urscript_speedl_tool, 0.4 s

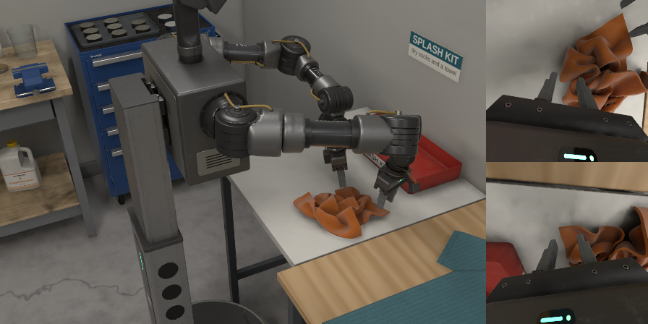R 387 1100 1391, -11 99 13, -76 0 -65, 38. L 266 1079 1485, 17 98 -1, -8 0 -100, 38. Base. Camera 1990, -3 56 83, 100 5 0

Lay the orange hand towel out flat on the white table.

speedl(in_tool([0.006, 0.005, 0.033, 0.00, 0.00, 0.00]), a=5) # right
rq_move(166) # right
speedl(in_tool([-0.007, -0.002, 0.041, 0.00, 0.00, 0.00]), a=5) # left
rq_move(166) # left
set_base([0.000, 0.000, 0.000])
